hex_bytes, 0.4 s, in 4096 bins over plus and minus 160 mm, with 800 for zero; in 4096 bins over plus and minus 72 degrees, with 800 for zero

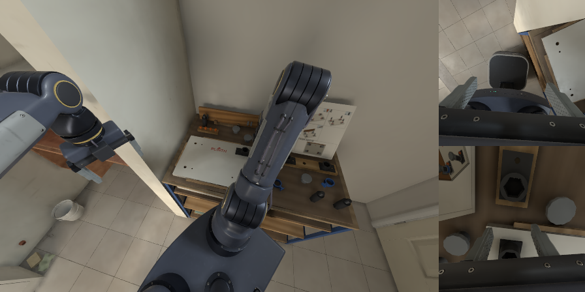R 211 647 479, 0 100 1, -2 1 -100, 60. L -285 361 214, 0 100 0, 69 0 73, 110. Base. Head -46 52. Camera 726, 0 79 61, 100 0 0

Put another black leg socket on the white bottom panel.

D318AB7CF80C7CFB0B73F800800800800800800000800800800800800
